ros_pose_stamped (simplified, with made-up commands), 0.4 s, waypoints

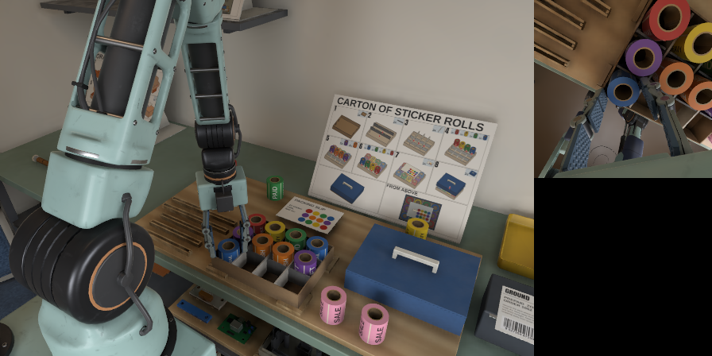R 374 117 81, 1 0 -100, 73 -68 0, 57. Base. Camera -111 -341 664, 69 49 -53, 57 -82 -3
pose: {position: {x: 0.3744, y: 0.1170, z: 0.0805}, orientation: {x: 0.918, y: 0.397, z: 0.004, w: 0.001}}
gripper: {position: 0.0572}
base: {forward: 0.0000, left: 0.0000, turn_left: 0.000}

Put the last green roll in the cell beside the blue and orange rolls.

pose: {position: {x: 0.3915, y: 0.1207, z: 0.1200}, orientation: {x: 0.918, y: 0.397, z: 0.003, w: 0.000}}
base: {forward: 0.0000, left: -0.0002, turn_left: 0.000}
